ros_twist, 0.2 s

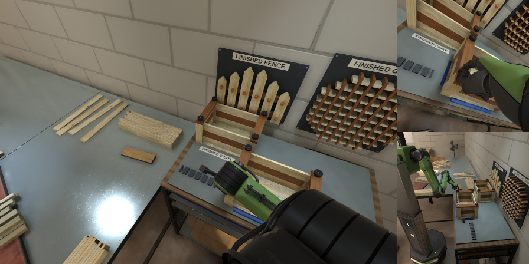R 307 -319 1047, -3 15 -99, 29 -94 -15, 0, tips 33 78 94, 34 111 121, 6 40 64, -10 38 58. Base. Head -35 47. Camera 117 -46 1686, 56 -39 -73, -58 -82 0

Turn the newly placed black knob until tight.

twist: {linear: {x: -0.052, y: -0.006, z: 0.000}, angular: {x: -0.02, y: -0.01, z: -0.18}}
gripper: {position: 0.000}
thumb: {thumb_x: 0.000, thumb_y: 0.000, thumb_z: 0.000}
index: {index_x: -0.006, index_y: 0.009, index_z: -0.005}
middle: {middle_x: 0.000, middle_y: 0.000, middle_z: 0.000}
ring: {ring_x: 0.000, ring_y: 0.000, ring_z: 0.000}
cmd_vel: {linear: {x: 0.000, y: 0.000}, angular: {z: 0.00}}
head: {pan: 0.00, tilt: 0.00}
